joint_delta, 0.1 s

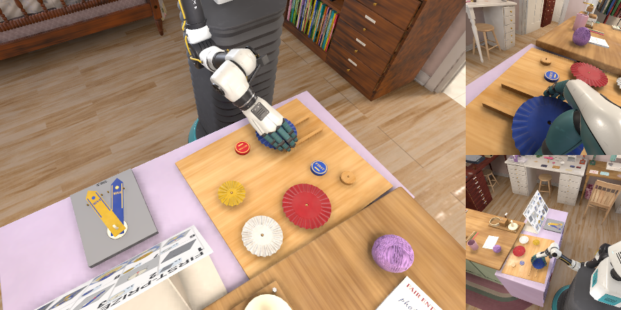R joints 11 -2 114 24 -81 7, 492 -118 41, 3 45 -89, 99 11 8, 96, tips 16 -19 119, 21 105 124, 4 112 122, -13 113 119, -28 104 102. Torso joints 336. Base. Camera 883 -484 693, -49 26 -84, 49 87 -2

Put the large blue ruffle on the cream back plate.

R513499520498470514500t497503501i500498501m500496501r501497501l499500499 B500500500
